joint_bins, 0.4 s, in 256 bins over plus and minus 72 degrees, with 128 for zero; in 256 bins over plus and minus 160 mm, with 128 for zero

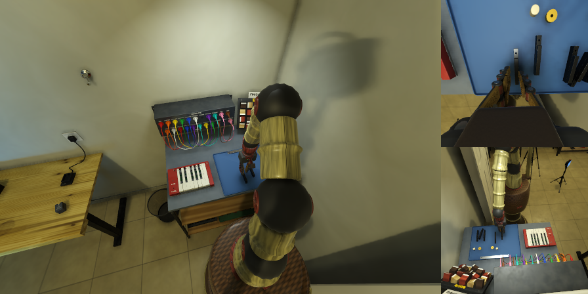R joints 37 15 40 100 2 25 -19, 418 -283 82, 0 1 -100, -32 -95 -1, 20. Torso joints 276. Base. Camera 40 144 964, 54 -35 -76, -55 -84 0

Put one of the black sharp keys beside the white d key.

129 130 129 127 128 126 127 39 128 128 128 128
